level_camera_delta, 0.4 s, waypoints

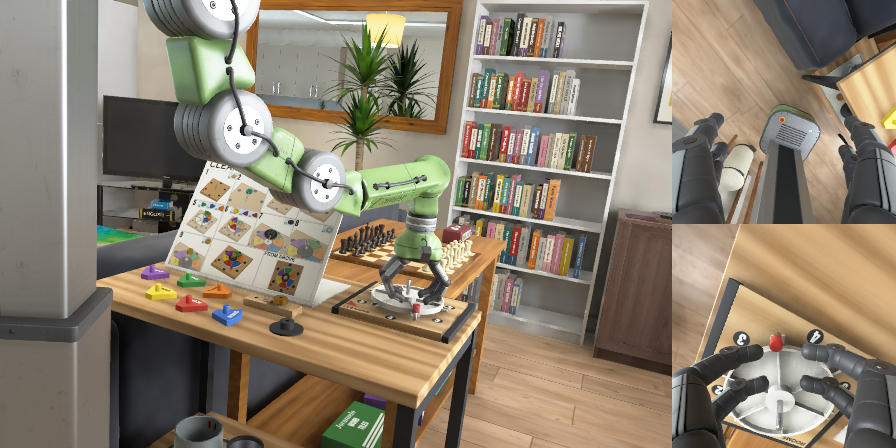R 188 371 1085, 0 100 1, -100 0 -6, 36, tips 18 -27 132, 18 25 130, -18 24 130, -18 -24 130. L -627 231 1029, -1 100 0, 89 1 45, 126, tips 18 74 147, 18 -74 147, -18 -74 147, -18 74 147. Base. Camera 422, 2 20 98, 100 -9 0

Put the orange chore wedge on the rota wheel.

R360492508508465502499t500501499i500501500m500502501r500498500 L499500500 B500500500
